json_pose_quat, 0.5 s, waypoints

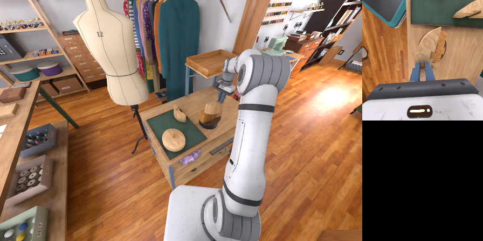R 666 -46 264, 0 1 -100, 70 72 0, 12. Camera 3 157 757, 68 6 -73, 9 -100 0
{"arm": {"position": [0.666, -0.046, 0.264], "rotation": [0.003, -0.377, -0.926, -0.002], "gripper": 0.012}}

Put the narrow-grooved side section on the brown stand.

{"arm": {"position": [0.666, -0.056, 0.246], "rotation": [0.003, -0.357, -0.934, -0.002], "gripper": 0.000}}
